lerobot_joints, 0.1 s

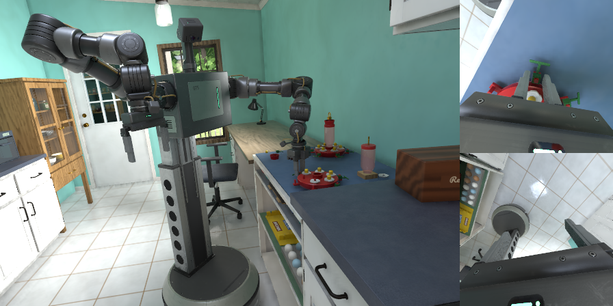R joints -3 119 8 135 -71 24 142, 316 -471 309, 0 0 -100, 0 -100 0, 110. L joints 86 28 -112 104 -67 -9 146, 479 206 44, 0 0 -100, 32 95 0, 26. Torso joints 771. Base. Camera 970 -914 481, -61 75 -25, 79 60 -10
{"right_j1.pos": -2.7, "right_j2.pos": 119.4, "right_j3.pos": 8.0, "right_j4.pos": 134.9, "right_j5.pos": -71.3, "right_j6.pos": 23.6, "right_j7.pos": 141.6, "right_grip.pos": 100, "left_j1.pos": 86.4, "left_j2.pos": 27.8, "left_j3.pos": -112.5, "left_j4.pos": 103.6, "left_j5.pos": -67.2, "left_j6.pos": -8.7, "left_j7.pos": 145.8, "left_grip.pos": 24, "t1.pos": 771.0, "forward.pos": 0.0, "left.pos": 0.0, "turn_left.pos": 0.0}

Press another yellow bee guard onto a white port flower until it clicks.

{"right_j1.pos": -2.4, "right_j2.pos": 119.5, "right_j3.pos": 8.0, "right_j4.pos": 135.0, "right_j5.pos": -71.4, "right_j6.pos": 23.9, "right_j7.pos": 141.6, "right_grip.pos": 100, "left_j1.pos": 89.8, "left_j2.pos": 29.7, "left_j3.pos": -111.9, "left_j4.pos": 107.7, "left_j5.pos": -68.9, "left_j6.pos": -6.9, "left_j7.pos": 145.0, "left_grip.pos": 28, "t1.pos": 769.8, "forward.pos": -0.1, "left.pos": 0.0, "turn_left.pos": 0.0}
